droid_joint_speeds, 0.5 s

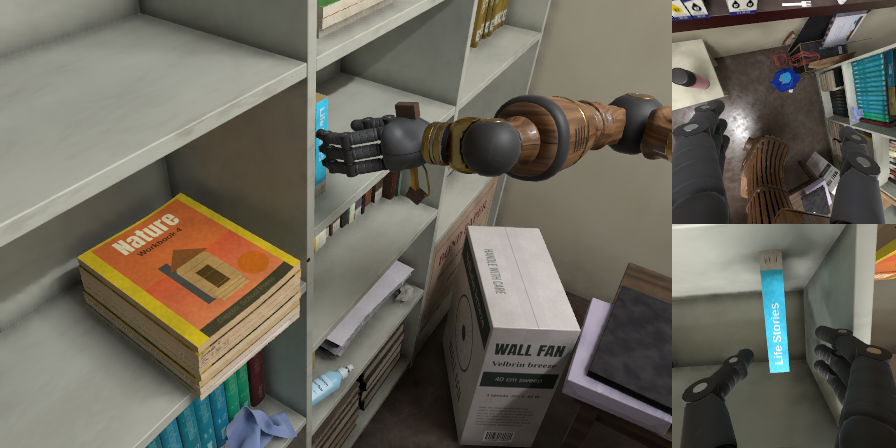R joints 5 77 117 9 -75 -15, 582 -618 419, 69 -68 -26, 70 71 0, 71, tips 0 -45 145, 23 44 146, 0 44 146, -23 44 147. L joints 29 107 127 -67 80 -27, 419 377 491, 39 -12 -91, 40 -87 29, 126, tips 0 76 145, 23 -74 147, 0 -74 147, -23 -74 147. Torso joints 622. Camera 765 152 861, -17 -77 -61, -98 20 3

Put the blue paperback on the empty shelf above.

[-0.12, 0.11, 0.33, -0.01, -0.32, 0.23, 0.43, 0.000, 0.000, 0.000, 0.000, 0.000, 0.000, 0.000, 0.000, 0.000, 0.000, 0.000, 0.000, 0.01, -0.01, 0.00, 0.00, 0.01, 0.00, 0.00, 0.000, 0.000, 0.000, 0.000, 0.000, 0.000, 0.000, 0.000, 0.000, 0.000, 0.000, 0.000, 0.000]
